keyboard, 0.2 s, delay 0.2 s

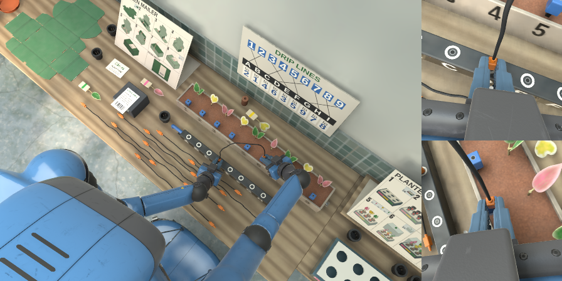R 232 1406 447, -42 71 57, 80 1 60, 11. L 31 1455 448, 37 60 71, 89 0 -46, 11. Base. Camera 1510, 0 94 35, 100 0 0

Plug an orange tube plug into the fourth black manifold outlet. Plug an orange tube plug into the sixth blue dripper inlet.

R> z17 L> z17
